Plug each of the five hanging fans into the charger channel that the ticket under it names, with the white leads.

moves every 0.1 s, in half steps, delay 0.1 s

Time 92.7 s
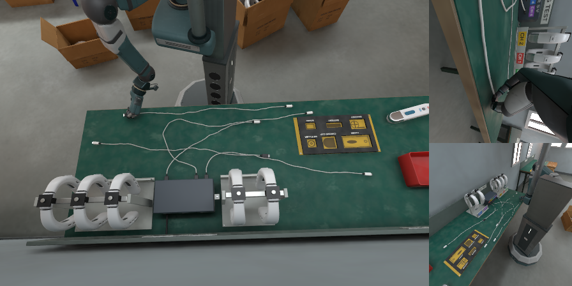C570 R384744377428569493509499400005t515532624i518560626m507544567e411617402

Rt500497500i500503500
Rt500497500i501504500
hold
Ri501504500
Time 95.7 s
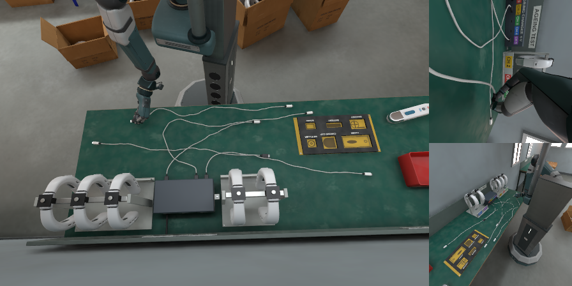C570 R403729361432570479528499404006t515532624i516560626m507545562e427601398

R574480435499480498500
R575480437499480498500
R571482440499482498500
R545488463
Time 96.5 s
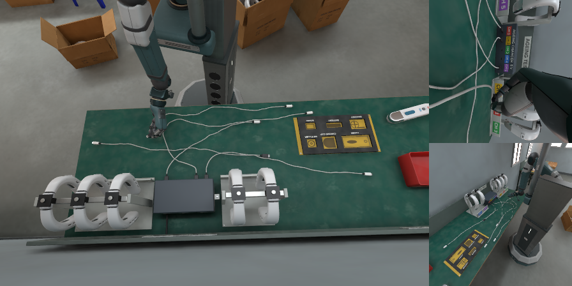C570 R424724342438571465546497411006t515532624i516560626m507545562e443597394

hold
B502500502
B506500507
B513500515
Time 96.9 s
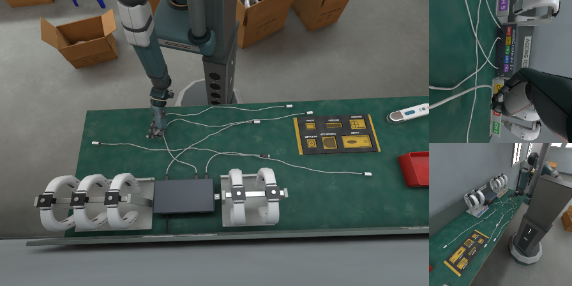C570 R424724342438571465546497411006t515532624i516560626m507545562e443597394

B521500524
R500500500 B529501532
B535501540
B541502545
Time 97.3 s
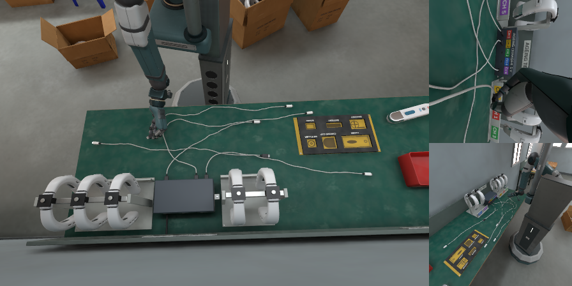C570 R424724341441571461552497415006t515532624i516560626m507545562e440597394

B547502552
R500500500 B553503559
B558503565
B562504570
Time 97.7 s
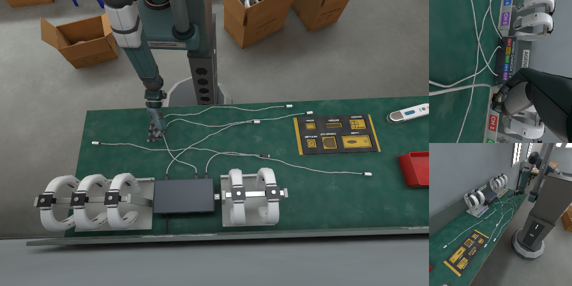C570 R425724338449571451566497425006t515532624i516560626m507545562e429597392

R500500500 B565504574
B569505578
B571505580
R500500500 B572506582
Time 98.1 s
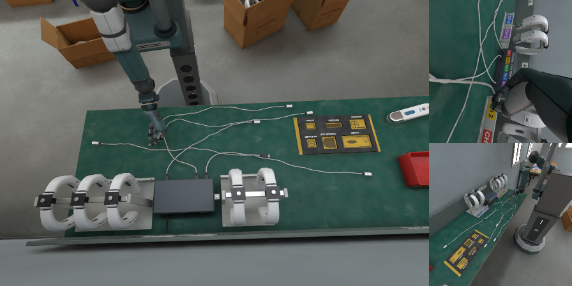C570 R426724334461571441581497442006t515532624i516560626m507545562e418597388

B573506583
B574506583
R500500500 B574506581
B572506580
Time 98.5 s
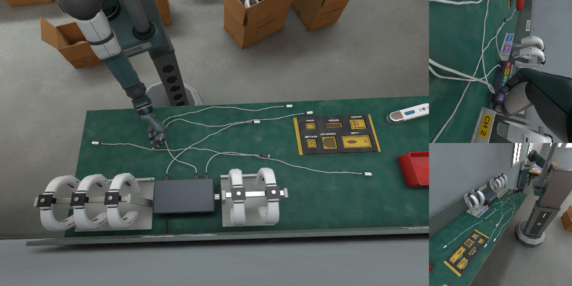C570 R429724330475571434592497461006t515532624i516560626m507545562e410597382

Rt500509498 B570506578
B567505575
B565505571
B560505566
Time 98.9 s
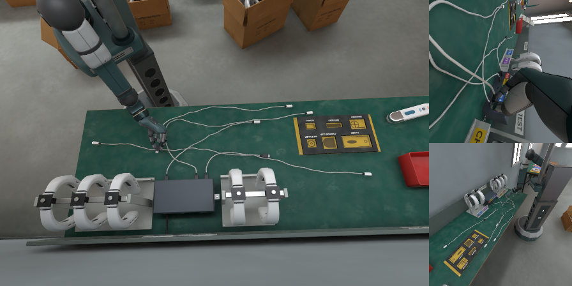C570 R432724327493571430599497487006t514532625i516560626m507545562e400597371

B556504562
B550504555
B545503549
R500500500 B539503541
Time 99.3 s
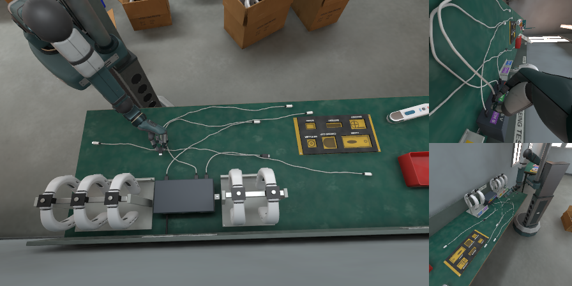C570 R435724325506571430600497505006t514532625i516560626m507545562e396597363

B532502533
B525502525
R500498500 B518501516
B511501508
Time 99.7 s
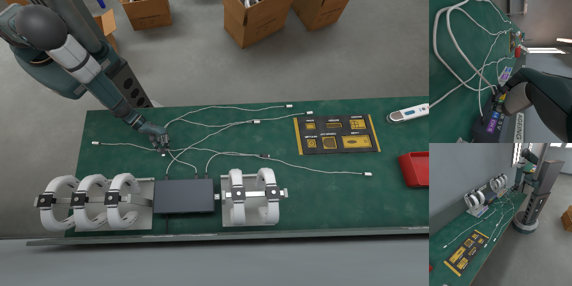C570 R437724324513571430599497515006t514532625i516560626m507545562e394597359

Rt502511497i502489497
Rt502510497i501490497
hold
R498500501
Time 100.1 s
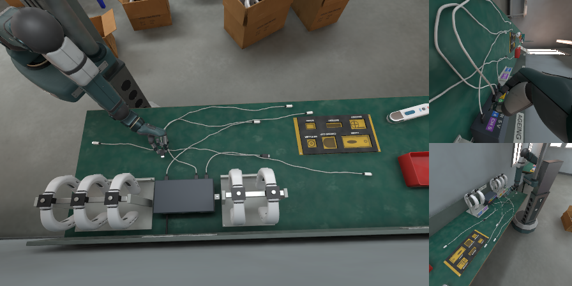C570 R436724323513571430599497516006t515532625i516560626m507545562e393597357

hold
hold
hold
hold
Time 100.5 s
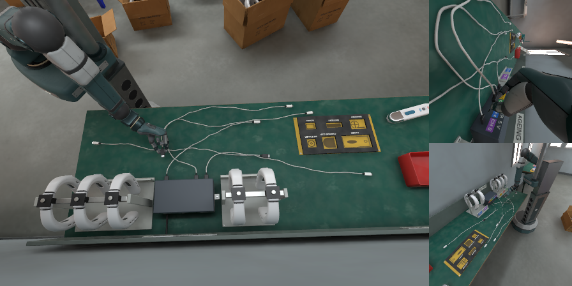C570 R437724323514571431599497516006t515532624i515560626m507545562e393597358

R503500497
R528504481503502501500
R553510461
R560516452503504501500t501511497i502489496
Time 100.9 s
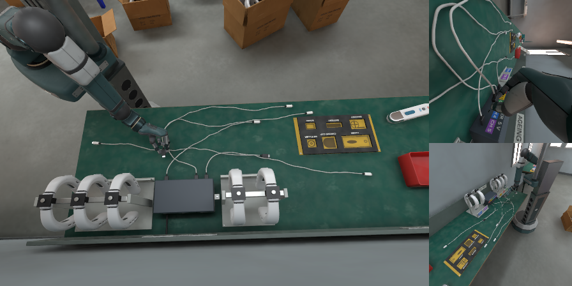C570 R439724322513571431599497516006t515532624i515560626m507545562e394597357

R552522452504504501500t501513496i502487495
R533528458503504501500t501515496i502485495
R518532463500504500500t502517494i503484494
R508534466500504500500t502519494i503482494
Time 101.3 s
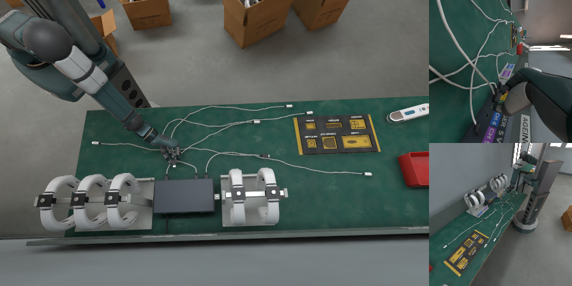C570 R449729312510573432599498513005t514532624i516560625m507545562e395604354

R503534470500506500500t502513496i502488496
R501526475t501509498i501490497
R499518477500504500500
R500508481
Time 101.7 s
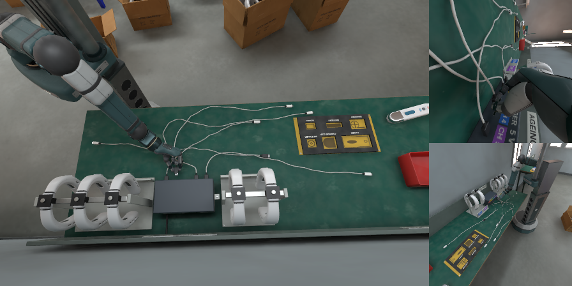C570 R450736304508573432600498509006t514532625i515560626m507545562e396612350

R502504485499502498500
R501502491499502498500
R499500496
hold
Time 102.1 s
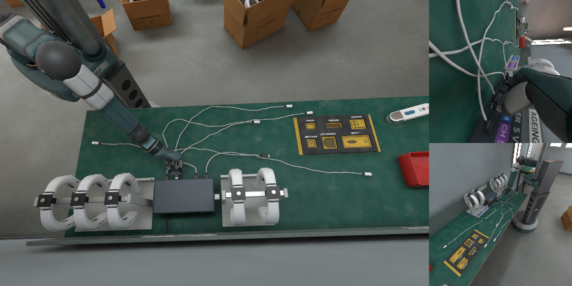C570 R450737302507573432600497508006t514532625i515560626m507545562e396613349

hold
R501498497
R500498494503502501500
R500498492504504501500
R500498492
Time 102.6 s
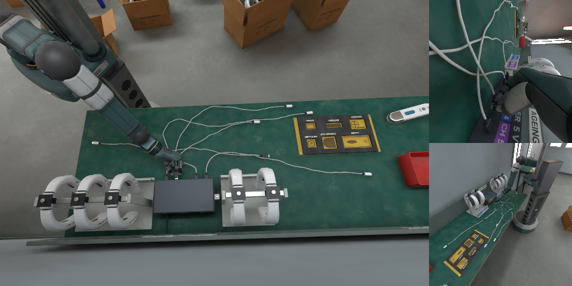C570 R450737301506574433600498507006t514532625i515560626m507545562e395613349

R500498492
R500500494
R500500494
R500500494500500500500
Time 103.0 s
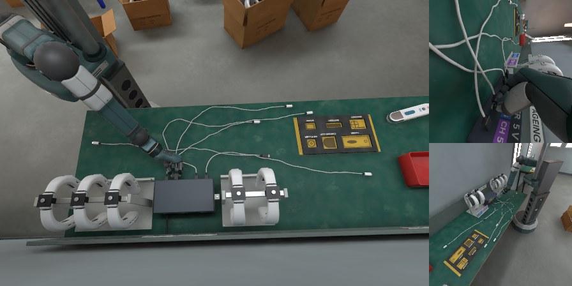C570 R450737299506574433600498506006t514532625i515560626m507545562e395613348

R498500494
R498500494
R500500494500500500500t501512496i502488496
Rt501514495i502486495
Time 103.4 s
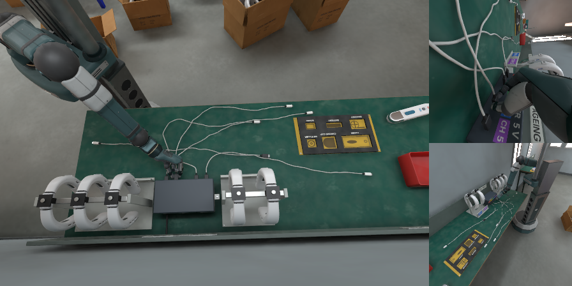C570 R450737298505574433600498505006t514532625i515560626m507545562e395613348

Rt502516495i503485495
Rt502518494i503483493
Rt502523492i504478491m500500501
R500500494t504534484i506467483
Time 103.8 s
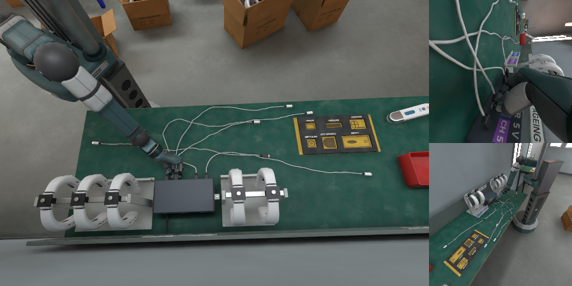C570 R450737298505574433600498505005t515532624i516560625m507545562e395613348

R500502492t504537482i506465481
R501504489500500500500t505537482i506465480
R502504487500502500500
R502502485
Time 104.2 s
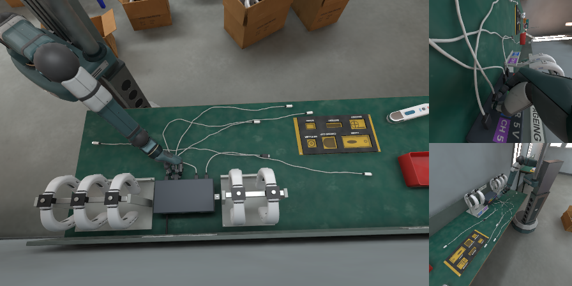C570 R450737297505574433600498505004t515533624i516559625m507545563e394614348

R499502484
R501504483
R500504481500502500500
R500502485504502505500
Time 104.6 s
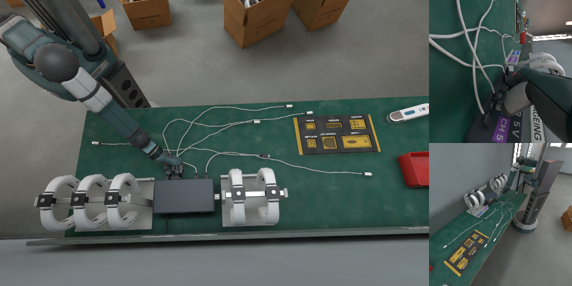C570 R451737296504574433600498504004t516533624i516559625m507545563e394614347

R502502487507502508500
R500502487501500502500
R499504490493500492500
R499504490490502487500
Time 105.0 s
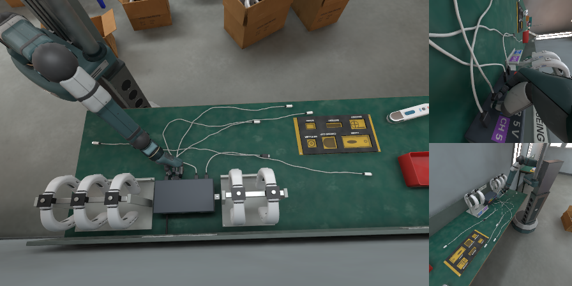C570 R451737296503575434600500504004t517533624i516559625m507545563e394614347

R499504490490502488500
R499504490497500497500
R501502489504500505500
R503502489506500506500
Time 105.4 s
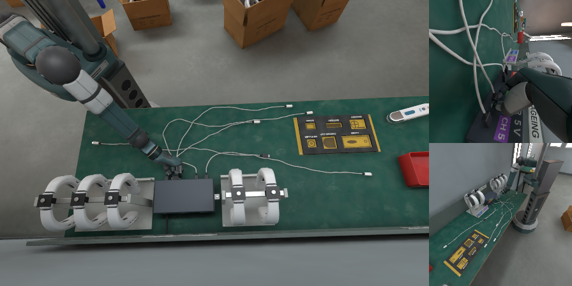C570 R450737296506572431600496504004t517534624i516559625m507545563e394615347

hold
hold
R500502494
R499502498
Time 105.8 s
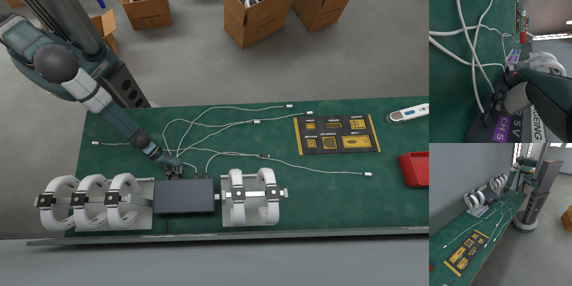C570 R450737296504574433600498504004t517534624i516559625m507545563e394614347

R501502502
R499502504500498500500
R499502504
Rt504534484i507467483m500500499
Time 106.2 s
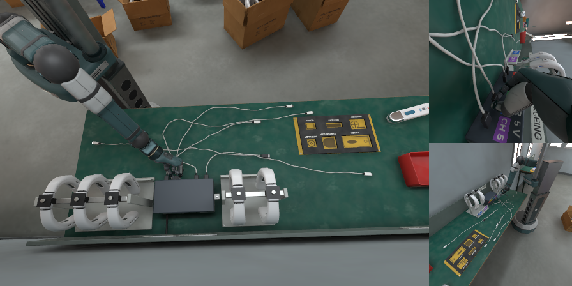C570 R450737296504574433600498504004t516533624i516559625m507545563e394614347

R499500503500500500500t503529488i505472487
Rt504532485i506469484
Rt505537482i508464480
Ri507464480
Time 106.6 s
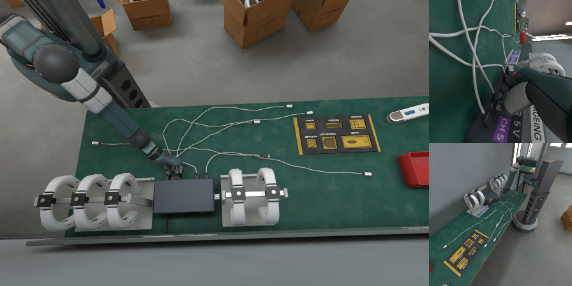C570 R450737296505574433600498505004t516534624i516560625m507545562e394614347

R500500500t503529488i505472487
R499498498t501510497i502490497
Rt500499500i500501500
R500500500t500497500i500503500
Rt500495500i500505500
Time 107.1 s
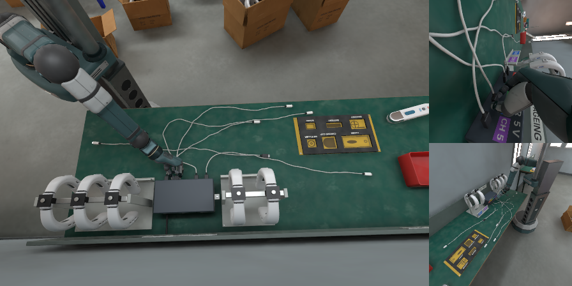C570 R450737296504574433600498505007t516532624i516561626m507545562e394614347

Rt500493500i500508500m500499505
Ri500506500m500499504
Rt500498500i500503500m500498508
R499496503m499499507
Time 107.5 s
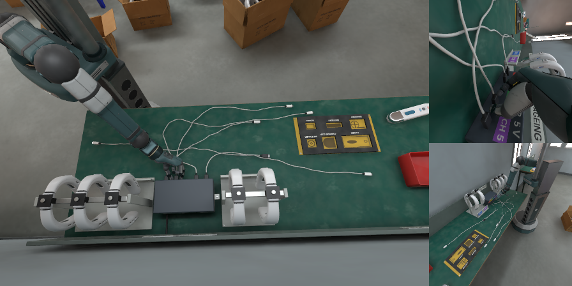C570 R451737296505574433600498505016t515525624i516569626m507544566e394614347

R497484511m499500506
R498472521500498500500i499499500m500500502
R499464530500496500500m500501502
R497464537500494500500t500499500i499500500
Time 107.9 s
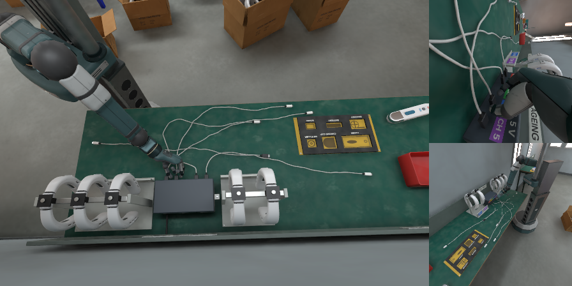C570 R450734298505574433600498506015t515526624i516569626m506543572e394611349

R496466549500492500500
R496470562500490500500m500500501
R495474573500488500500
R497478578500488500500
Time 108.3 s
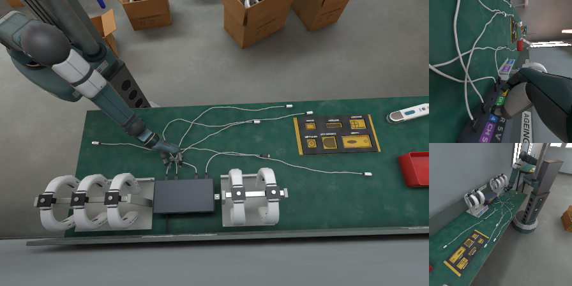C570 R450726311509574433599498512017t515525624i515569626m506544574e394601356

R497482570494484500500
R496484556488482502500
R498490534490488501500
hold
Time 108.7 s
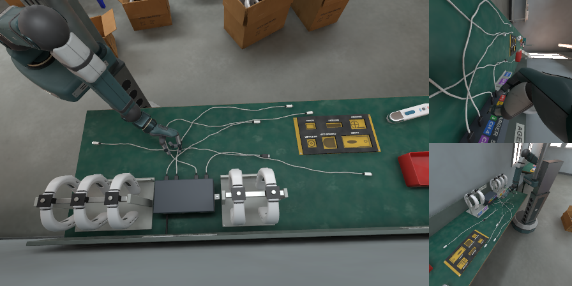C570 R449722324517570431597500523017t515525624i515569626m506543574e396597361

hold
hold
B499500499
B494500493
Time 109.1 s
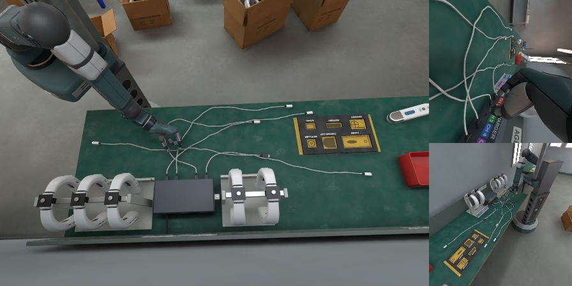C570 R449722324517569430597500524017t515525624i515569626m506543574e396597361

B483500483
B471501474
R501498502 B460501468
B451501460
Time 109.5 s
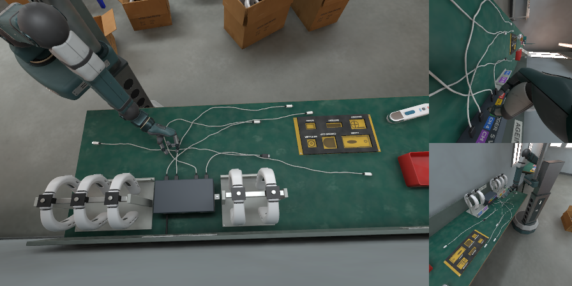C570 R447722322512570429599500516017t515525624i515569626m506543574e397597365

B443501450
B438502442
R500500500 B434502435
B433503433
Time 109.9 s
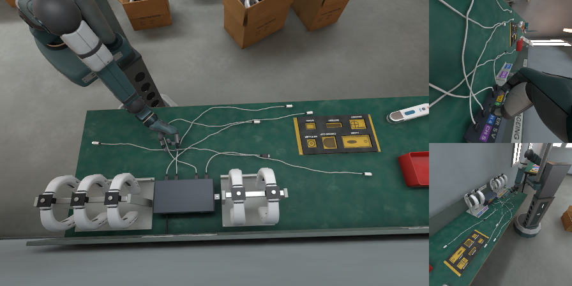C570 R446722325501569428600500502017t515525624i515569626m506543574e402597372

B435503433
B438502436
B444502442
B451501447
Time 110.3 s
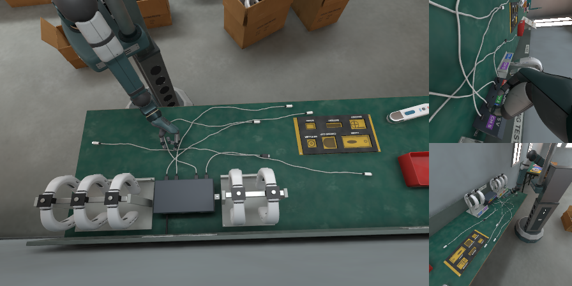C570 R445722327486569429598500480017t515525624i515569626m506543574e413597384

B460501456
B471500468
R500500500 B483500480
B494500491
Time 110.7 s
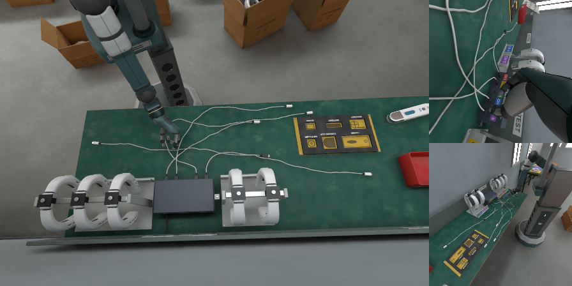C570 R444722328478569431595500469017t515525624i515569626m506543574e417597387

R500500500 B497500491
B494500483
R501500502 B489500472
R501500502 B484500463
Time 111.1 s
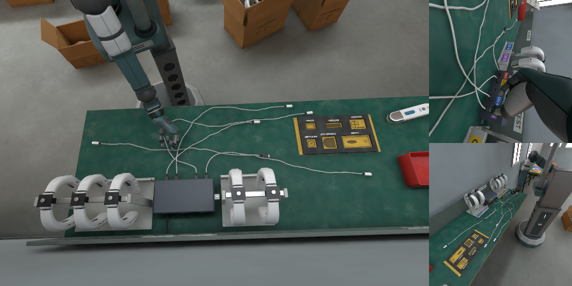C570 R442722327476570432594500466017t515525624i515569626m506543574e418597387

B480500455
B476501447
R500500500 B473501440
B469501434
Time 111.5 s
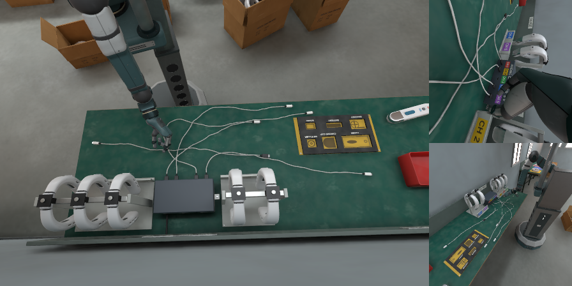C570 R430722325466570437588500453017t515525624i515569626m506543574e415597388

B467502429
R500500500 B465502422
B464502420
R498500501 B463503418
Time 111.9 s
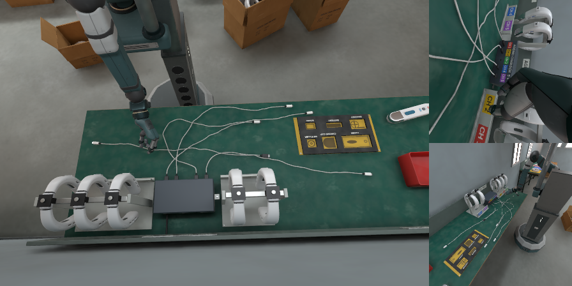C570 R414722325453569445576500435017t515525624i515569626m506543574e413597390

B463503416
B462503418
B463503420
B464503422
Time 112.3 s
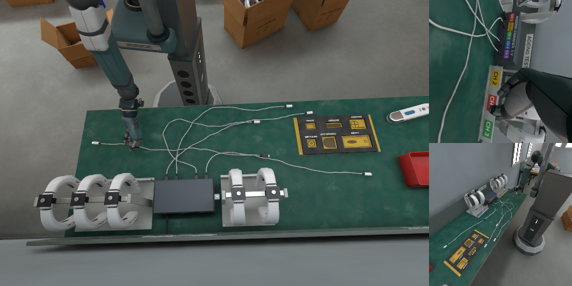C570 R396723330441569458558500418017t515525624i515569626m506543574e410597393

B466502426
B468502432
B471502436
R500498500 B475502443
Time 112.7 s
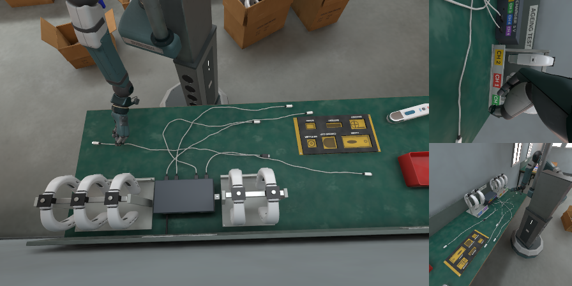C570 R381722337434569472539500408017t515525624i515569626m506543574e409597396

B478501451
R500500500 B482501460
B486501469
R500500500 B490501478
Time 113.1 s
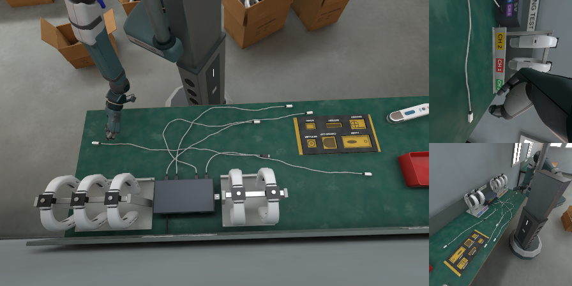C570 R373722344431569481526500403017t515525624i515569626m506543574e408597398

B495501489
R502500499
hold
hold
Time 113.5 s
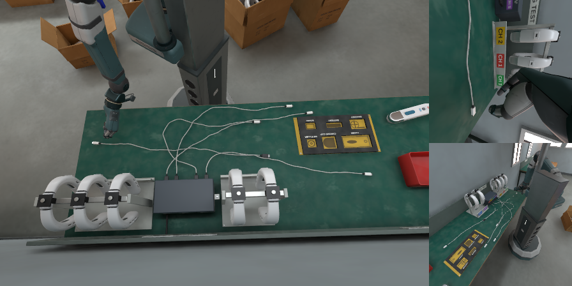C570 R372722345430569483523500403017t515525624i515569626m506543574e409597398

hold
hold
R461514483500504500500t500501500i500499500 B500500500
R427528466500508500500
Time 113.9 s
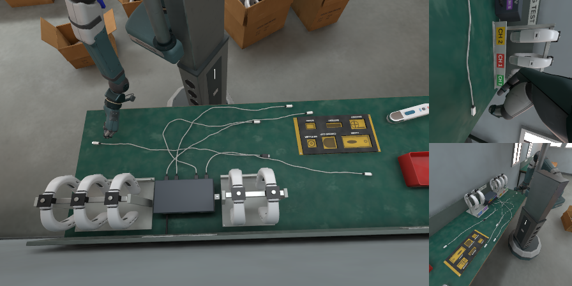C570 R369723344430569484522500402017t515525624i515569626m506543574e407599398

R427544468500508500500
R452552481500506500500
R475554493
R487550500500502500500
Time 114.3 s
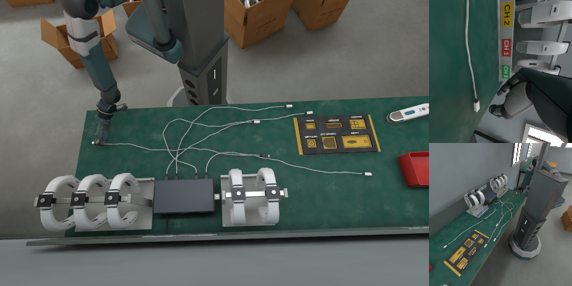C570 R358732339429570487518500402015t515526624i515568626m506543574e402608397

R494532502
hold
hold
hold
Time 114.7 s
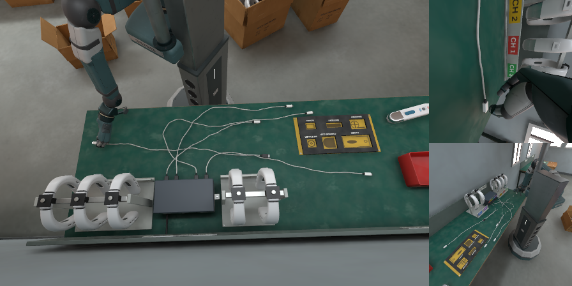C570 R356738339429570488517500401015t515526624i515568626m506543574e401614395

R500500500
R496504499
R487512500500502500500
R482518502500504500500
R480520502
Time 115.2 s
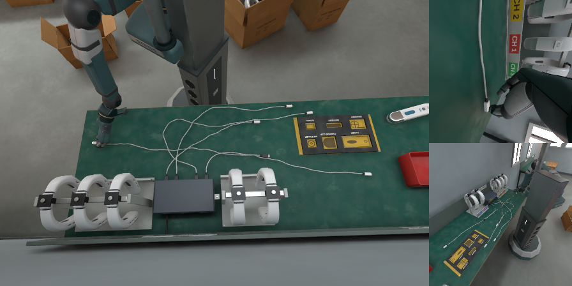C570 R354740339429570489516500401015t515526624i515568626m506543574e399617395

R482518502500502500500
R485518500500502500500
R490516501
R496514501
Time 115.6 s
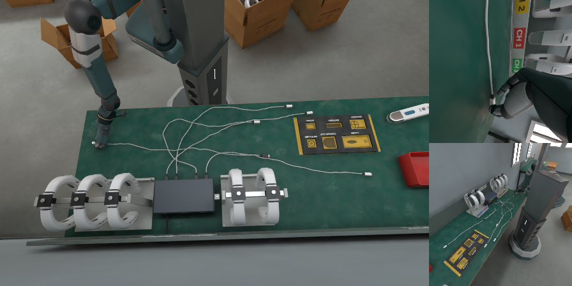C570 R351744339429570490514500401015t515526624i515568626m506543574e398621396

hold
hold
Rt500505500i500493500
R500502500
Ri501492499
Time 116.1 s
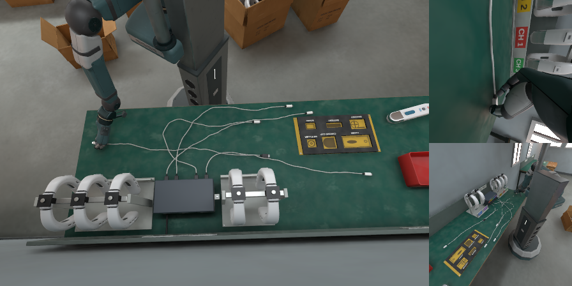C570 R351745339429569490514500401012t515527624i515566626m506543574e398622395

R501504502500500500500t500505500i501491499
Ri501492499
Rt500505500i501493500
R501504502t500505500i501492499
